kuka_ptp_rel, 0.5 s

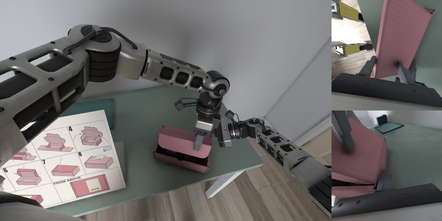R joints 39 21 -54 45 -61 68 -109, 467 -59 36, -8 90 -42, 100 9 0, 0. L joints 85 0 -112 72 -72 75 -27, 384 -41 132, -28 3 -96, 96 -8 -28, 59. Torso joints 481. Base. Head 12 50. Camera 115 16 589, 63 13 -77, 21 -98 0

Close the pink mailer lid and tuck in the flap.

R: PTP_REL {A1 -0.08, A2 0.59, A3 -0.04, A4 1.31, A5 -0.05, A6 -0.25, A7 0.82}
L: PTP_REL {A1 4.31, A2 0.77, A3 -7.32, A4 15.08, A5 -14.82, A6 -12.88, A7 19.21}
L: GRIP(58.1)
SET_torso({t1 -3.4})
